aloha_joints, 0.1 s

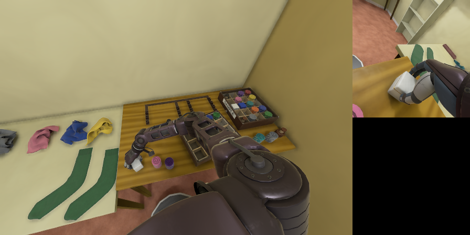R joints 53 22 -93 79 89 -40 -51, 413 43 877, -1 0 -100, -10 100 0, 47, tips 12 9 105, 20 68 105, 5 68 106, -9 34 55, -18 33 50. Torso joints 827. Base. Camera 116 -41 1547, 53 -32 -78, -52 -85 0
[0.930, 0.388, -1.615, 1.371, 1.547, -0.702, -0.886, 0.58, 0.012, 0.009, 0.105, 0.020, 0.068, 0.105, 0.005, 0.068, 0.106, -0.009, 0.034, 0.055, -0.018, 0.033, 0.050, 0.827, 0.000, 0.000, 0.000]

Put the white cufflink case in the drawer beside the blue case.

[0.930, 0.389, -1.615, 1.372, 1.546, -0.702, -0.886, 0.36, 0.014, 0.028, 0.102, 0.020, 0.059, 0.104, 0.005, 0.059, 0.104, -0.009, 0.034, 0.052, -0.017, 0.033, 0.048, 0.827, 0.000, 0.000, 0.000]
